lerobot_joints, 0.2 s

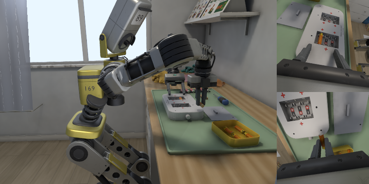R joints 124 39 -114 106 115 -82 -35, 416 -155 93, 0 1 -100, 100 8 0, 13. L joints 69 66 -66 122 117 -59 -44, 367 112 63, 0 -76 -65, -100 0 0, 70. Torso joints 231. Base. Camera 136 -999 383, 1 96 -27, 100 -2 -2
{"right_j1.pos": 123.8, "right_j2.pos": 38.7, "right_j3.pos": -114.2, "right_j4.pos": 106.0, "right_j5.pos": 114.7, "right_j6.pos": -81.5, "right_j7.pos": -34.9, "right_grip.pos": 12, "left_j1.pos": 68.6, "left_j2.pos": 66.0, "left_j3.pos": -66.4, "left_j4.pos": 121.5, "left_j5.pos": 116.6, "left_j6.pos": -59.0, "left_j7.pos": -43.7, "left_grip.pos": 63, "t1.pos": 231.5, "forward.pos": 0.0, "left.pos": 0.0, "turn_left.pos": 0.0}

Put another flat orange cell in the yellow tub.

{"right_j1.pos": 123.3, "right_j2.pos": 45.5, "right_j3.pos": -116.0, "right_j4.pos": 100.9, "right_j5.pos": 112.0, "right_j6.pos": -85.1, "right_j7.pos": -47.1, "right_grip.pos": 0, "left_j1.pos": 68.3, "left_j2.pos": 65.8, "left_j3.pos": -67.2, "left_j4.pos": 121.7, "left_j5.pos": 115.1, "left_j6.pos": -59.1, "left_j7.pos": -43.5, "left_grip.pos": 63, "t1.pos": 231.2, "forward.pos": -0.2, "left.pos": 0.0, "turn_left.pos": 0.0}
